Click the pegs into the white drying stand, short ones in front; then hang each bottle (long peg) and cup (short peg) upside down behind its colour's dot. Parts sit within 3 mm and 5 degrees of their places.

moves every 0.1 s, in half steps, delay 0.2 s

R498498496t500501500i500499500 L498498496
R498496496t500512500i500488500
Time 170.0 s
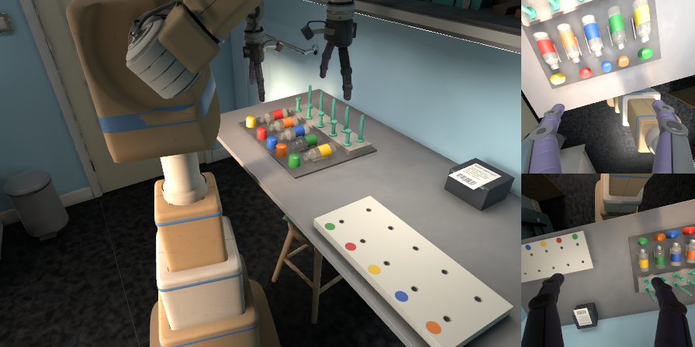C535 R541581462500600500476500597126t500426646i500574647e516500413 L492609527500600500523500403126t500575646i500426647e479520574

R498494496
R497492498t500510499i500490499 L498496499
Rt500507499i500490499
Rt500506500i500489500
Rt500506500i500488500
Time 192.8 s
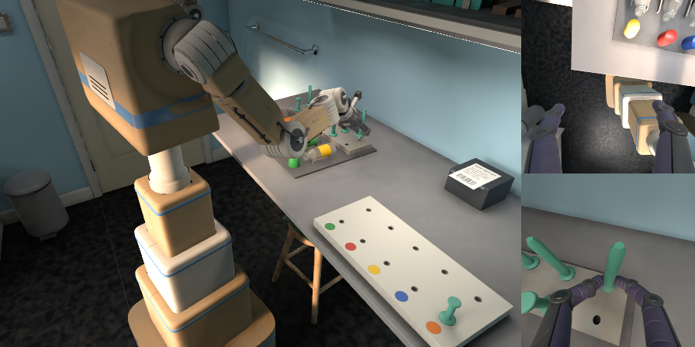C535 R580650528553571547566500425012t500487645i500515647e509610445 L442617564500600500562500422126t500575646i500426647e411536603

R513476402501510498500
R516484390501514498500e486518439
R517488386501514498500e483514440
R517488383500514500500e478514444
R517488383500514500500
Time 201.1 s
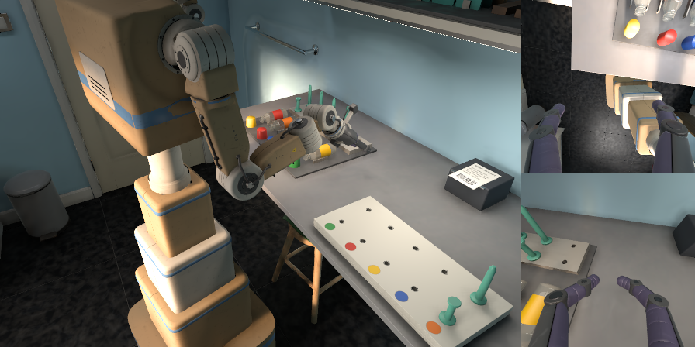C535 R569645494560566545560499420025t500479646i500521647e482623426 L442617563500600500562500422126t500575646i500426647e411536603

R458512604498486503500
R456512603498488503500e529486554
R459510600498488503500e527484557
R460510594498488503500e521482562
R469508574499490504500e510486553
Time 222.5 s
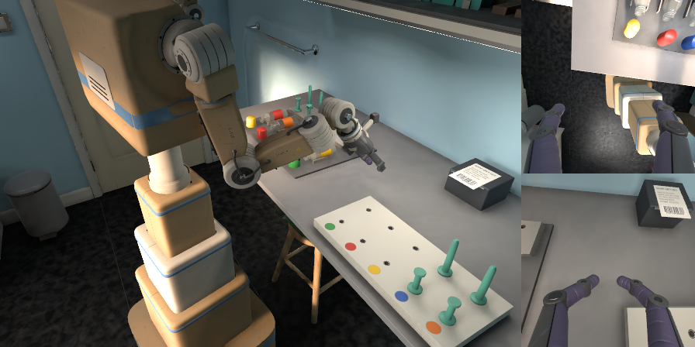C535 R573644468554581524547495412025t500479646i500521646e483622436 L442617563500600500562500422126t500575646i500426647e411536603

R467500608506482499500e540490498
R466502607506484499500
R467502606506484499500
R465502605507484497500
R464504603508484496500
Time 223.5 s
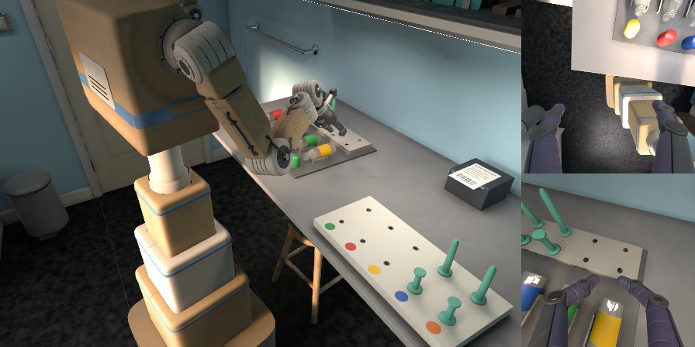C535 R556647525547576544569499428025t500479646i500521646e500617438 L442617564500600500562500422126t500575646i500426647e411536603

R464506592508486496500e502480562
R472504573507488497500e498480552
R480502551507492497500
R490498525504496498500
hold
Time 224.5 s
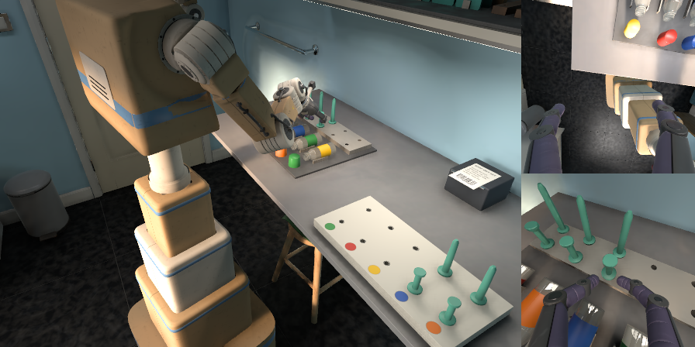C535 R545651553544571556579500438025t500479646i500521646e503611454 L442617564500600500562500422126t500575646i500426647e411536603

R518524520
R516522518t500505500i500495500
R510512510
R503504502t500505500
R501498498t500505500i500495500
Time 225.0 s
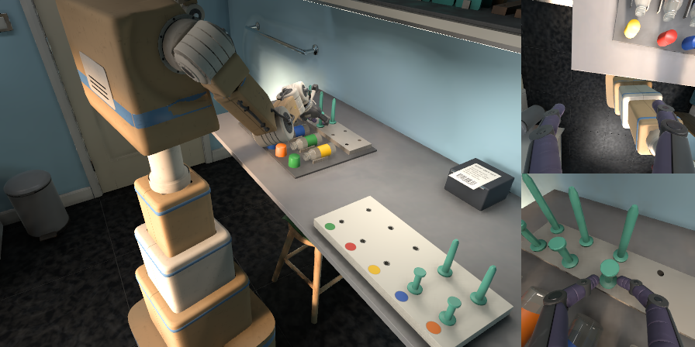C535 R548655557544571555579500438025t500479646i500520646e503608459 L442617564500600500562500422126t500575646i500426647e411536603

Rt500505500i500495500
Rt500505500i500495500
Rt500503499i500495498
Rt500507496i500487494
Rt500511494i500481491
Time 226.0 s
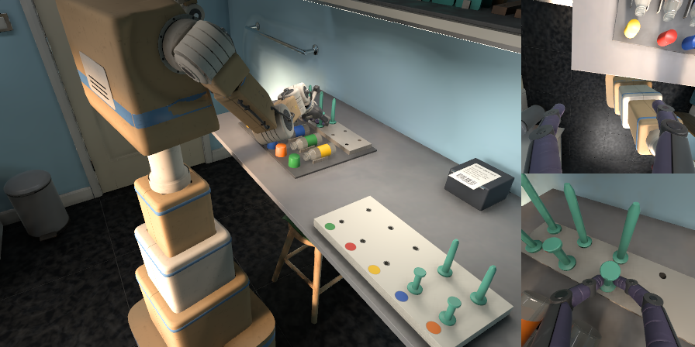C535 R549657558544571556579500438012t500486646i500515647e503607460 L442617564500600500562500422126t500575646i500426647e411536603

R499488497
R499476497
R499466497
R500464493
R505460479500502500500
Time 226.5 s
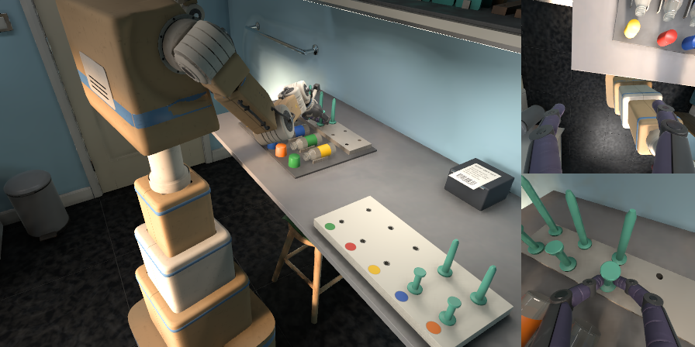C535 R549654558544571555579500438012t500487646i500515647e503608460 L442617564500600500562500422126t500575646i500426647e411536603

R511456459500504500500
R519462433500508500500e513516453
R524470415500510500500e510520439
R529476401500512500500e503524432
R531478393500512500500e495524429
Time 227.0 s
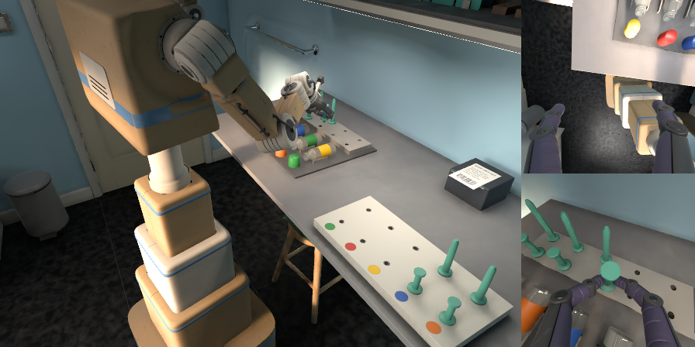C535 R551645550545571554577500436012t500487646i500515647e504610453 L442617564500600500562500422126t500575646i500426647e411536603

R534480390498512499500
R531482390498514499500
R530484388498514499500
R528486388500516500500
R525488389499518497500
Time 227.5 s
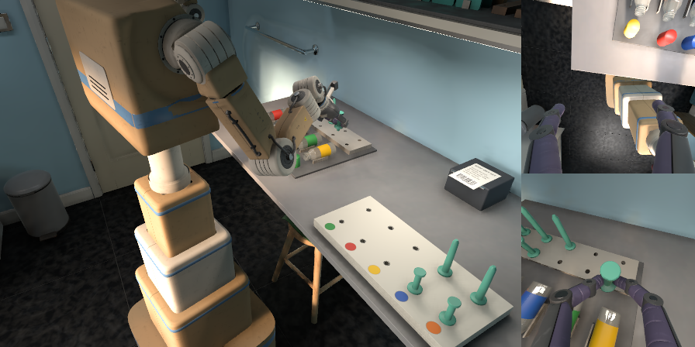C535 R560640521552571548569499427012t500487646i500515647e502616435 L442617564500600500562500422126t500575646i500426647e411536603

R523490388499520497500e470512448
R522492386499520497500e470508448
R518496389499522497500e468506447
R514498386499526497500e475498430
R511500384499528494500e484488414
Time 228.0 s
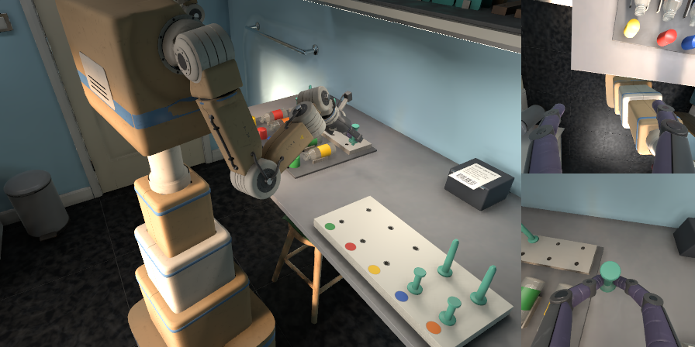C535 R565638495559570541558498419012t500487646i500515647e492621422 L442617563500600500562500422126t500575646i500426647e411536603

R508500385499528494500e490478401
R505504385501528496500e492468398
R503506389499528497500e490464408
R500508389499526497500e480466423
R498510385498528499500e466472436
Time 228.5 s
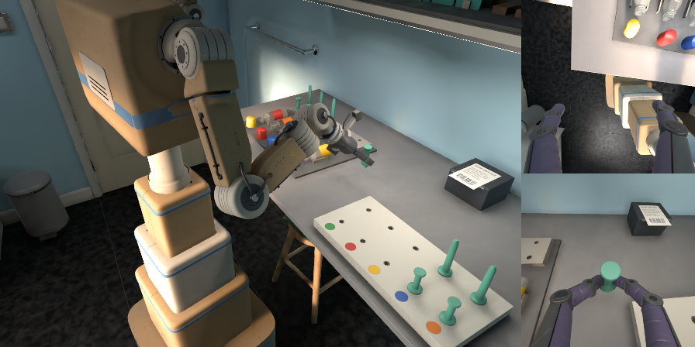C535 R568639463570567524536497407012t500487646i500515647e485617400 L442617563500600500562500422126t500575646i500426647e411536603

R499508388500526500500e460476451
R497510387499526502500
R496512388499526502500
R494514387499526502500e458480469
R493512386499526502500e464478471
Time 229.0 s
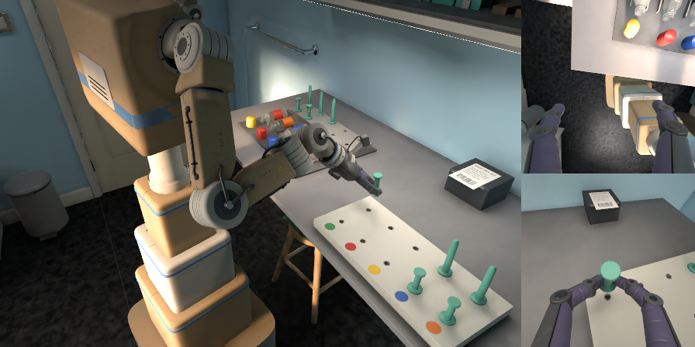C535 R567642434573568508513497401012t500487646i500515647e475610385 L442617563500600500562500422126t500575646i500426647e411536603

R493512386501526503500e468478473
R492514388499526504500e471478478
R491514392499526504500e476480481
R493512401498524503500
R494508423499518502500e482500502
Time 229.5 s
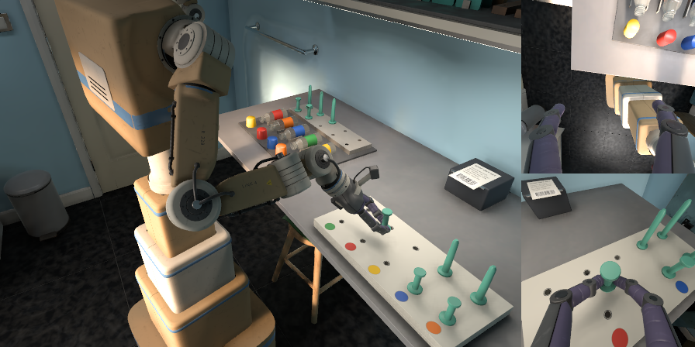C535 R565647405571570491491497400012t500487646i500515647e465604378 L442617563500600500562500422126t500575646i500426647e411536603

R494504448499512502500e484512516
R495500472e490514515
R497498491e497506508
R498496499500502500500e501502503
Re502500501
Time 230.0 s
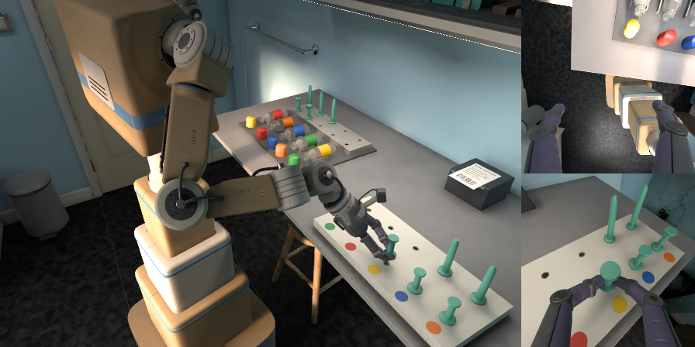C535 R564649390569571483480497402012t500487646i500515647e460604378 L442617563500600500562500422126t500575646i500426647e411536603

hold
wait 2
R496496502
hold
R496496502
hold
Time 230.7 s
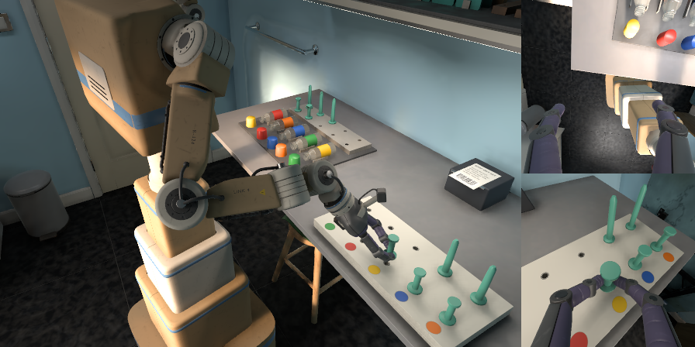C535 R564649390568571483479497402012t500487646i500515647e460604378 L442617563500600500562500422126t500575646i500426647e411536603

hold
hold
R497512501
R497526501
R496532499
R496532499
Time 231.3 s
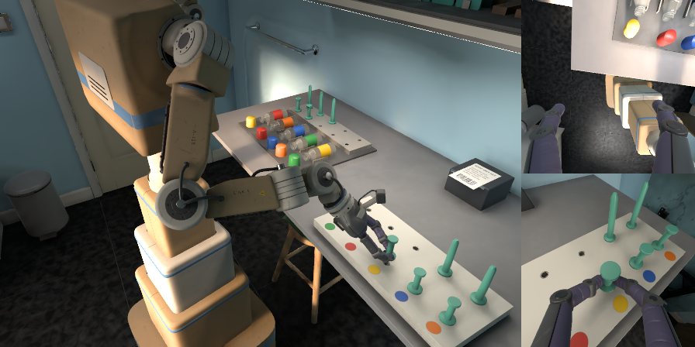C535 R564650390568571483479497402012t500487646i500515647e460605379 L442617563500600500562500422126t500575646i500426647e411536603

R494532501
R493534500499500502500
R492530497
hold
hold
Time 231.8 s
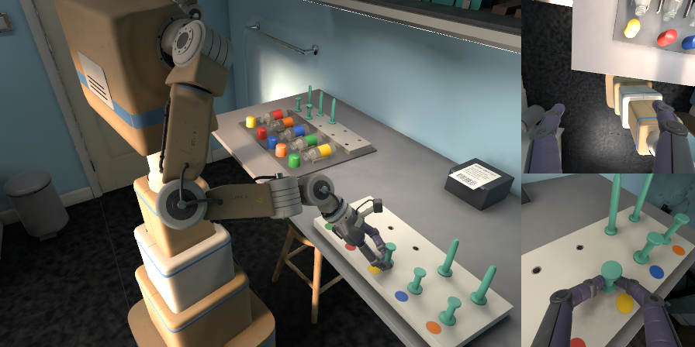C535 R564656390570569482479497402012t500488644i500517647e459607382 L442617564500600500562500422126t500575646i500426647e411536603

hold
R495506497e504496491
R495490497
R495488497t500505498i500485493
R494484498t500497500i500497497
R484472502t500491501i500505499
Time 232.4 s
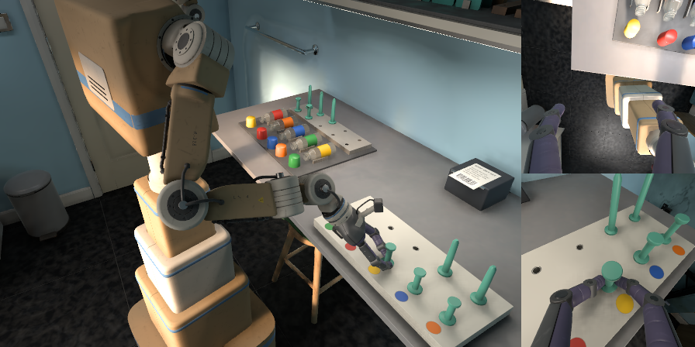C535 R564656390569570482479497402012t500488644i500516647e459606380 L442617564500600500562500422126t500575646i500426647e411537603

R470458509t500491501i500509501
R463448530501494498500t500493501
R465446556501488498500t500498500i500503501
R478460586501482496500e493506510
R493480606501476496500e502528533
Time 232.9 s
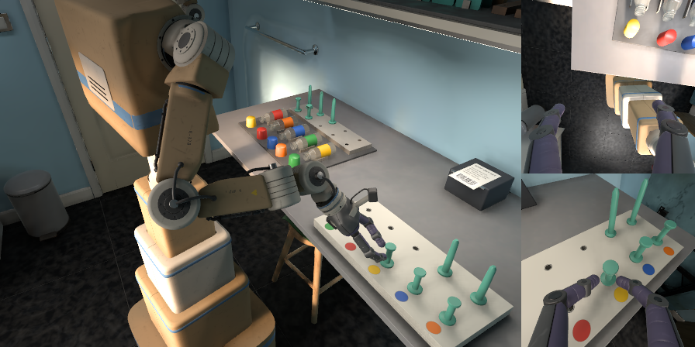C535 R559649392569571483480497402025t500478646i500520646e455604379 L442617563500600500562500422126t500575646i500426647e411536603

R506494615502474497500
R513498615503474495500
R519500614503474495500
R523502612501476496500
R531500611501476496500
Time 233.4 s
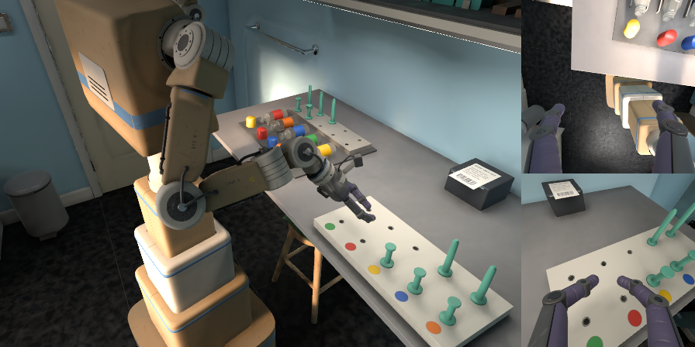C535 R559644416573569496497498400026t500478646i500521647e456612389 L442617563500600500562500422126t500575646i500426647e411536603

R536500611502478497500e562528554
R541500607501480498500e572520547
R542500609500480500500e575516553
R541498607500480500500e569512559
R537494610502480501500e565508564
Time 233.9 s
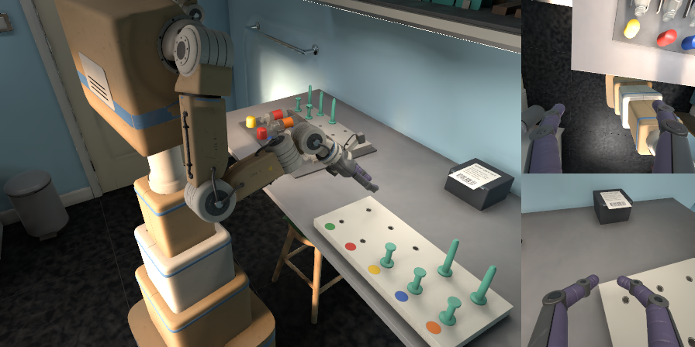C535 R568645448574566514519499402026t500478646i500521647e470620404 L442617563500600500562500422126t500575646i500426647e411536603

R531492611501480503500e562502569
R526492612499480504500e558498575
R522490609499480504500e554492578
R519490604500482507500e548488576
R513490581501486506500e537488564
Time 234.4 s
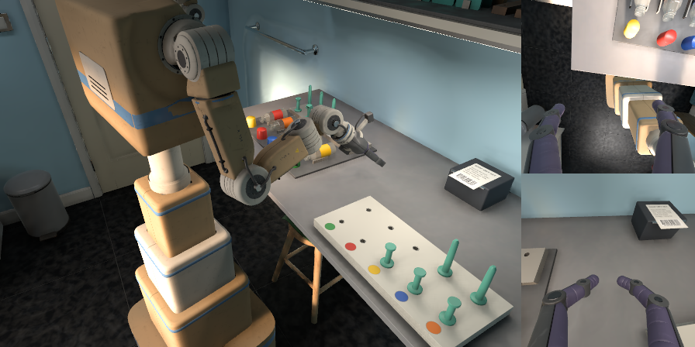C535 R578644474570568524534499406026t500478646i500521647e487622420 L442617563500600500562500422126t500575646i500426647e411536603

R508492556501490503500e523490547
R503494528
R499496509500498500500
hold
hold
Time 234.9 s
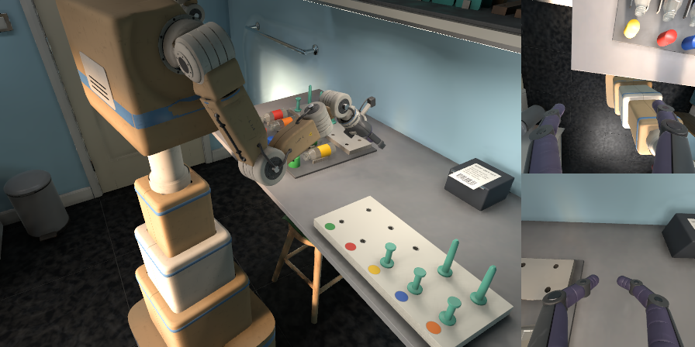C535 R583643496563570532546500411026t500478646i500521647e496619433 L442617564500600500562500422126t500575646i500426647e411536603

hold
hold
R499498497
R499498494
hold
hold
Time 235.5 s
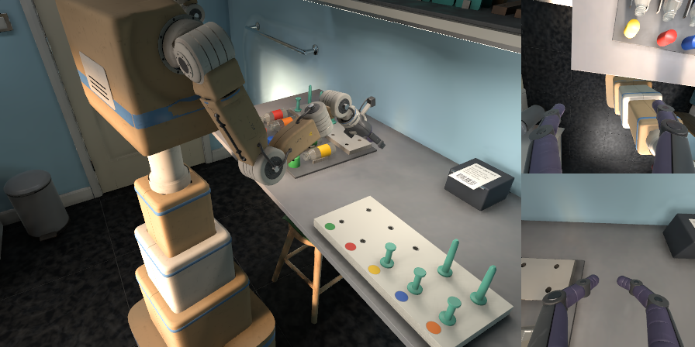C535 R583643496563570532546500411026t500478646i500521647e496619433 L442617564500600500562500422126t500575646i500426647e411536603

hold
B500504505
B501515518
B501531537
B501544552
B501551560
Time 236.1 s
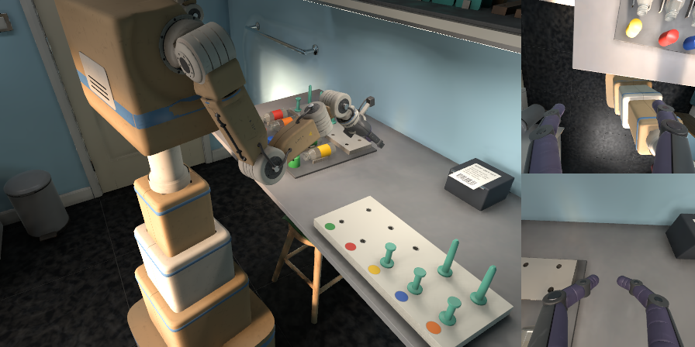C535 R582644499562571534548500412026t500478646i500521647e495619437 L440617565500600501564501423126t500575646i500426647e407536604

R494496501500500500500 B501552562
B501545553
B501531538
R507500490 B501516520
hold
